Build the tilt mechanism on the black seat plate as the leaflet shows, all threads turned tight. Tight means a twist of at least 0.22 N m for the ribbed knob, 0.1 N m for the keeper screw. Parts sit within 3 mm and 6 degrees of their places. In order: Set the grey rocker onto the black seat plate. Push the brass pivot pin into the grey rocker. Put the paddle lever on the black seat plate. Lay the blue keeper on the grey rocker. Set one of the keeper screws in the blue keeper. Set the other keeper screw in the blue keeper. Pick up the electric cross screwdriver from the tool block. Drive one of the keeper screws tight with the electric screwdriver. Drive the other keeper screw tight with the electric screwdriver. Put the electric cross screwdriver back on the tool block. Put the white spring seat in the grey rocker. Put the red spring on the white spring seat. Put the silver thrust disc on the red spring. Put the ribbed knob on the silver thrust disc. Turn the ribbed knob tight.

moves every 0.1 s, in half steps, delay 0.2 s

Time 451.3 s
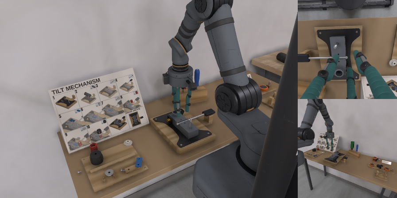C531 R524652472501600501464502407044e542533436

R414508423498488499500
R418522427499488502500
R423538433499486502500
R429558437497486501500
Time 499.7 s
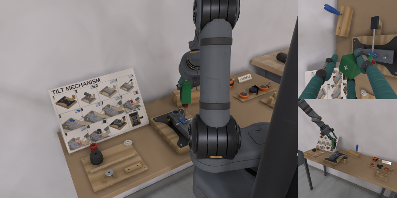C531 R532625485491576564591533473050e535531392

Re495494513
hold
Re496498516
Re499494519
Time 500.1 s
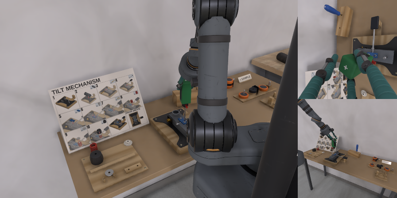C531 R532625485492576565590533473050e534529393

hold
hold
R501510498
R501506498496502499500e510490512
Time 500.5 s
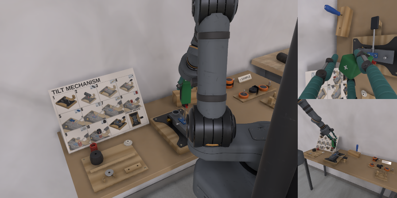C531 R532625485492576565590533473050e534527395

R500504500496496499500e517488517
R502504501497488501500
R503498499
R501492496
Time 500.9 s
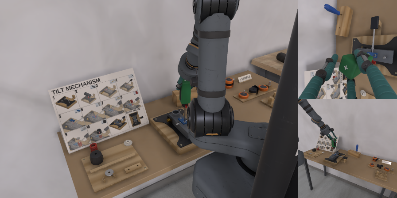C531 R531625485491576564591532474050e535526396

R499484497
R500478504501500498500
R506480517501502492500e525498501
R507494515496502488500e528500517
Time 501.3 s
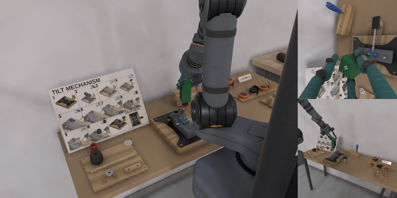C531 R531623485490577563592532477050e539525395

R502502511492502486500
R501500513491504484500
R508496531490508471500
R511492545488512457500
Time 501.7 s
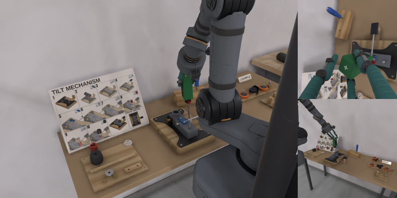C531 R533621488499580561594522473050e544525398

R509490555488514451500
R506488558490512453500
R509490563494508466500
R513492575497504480500
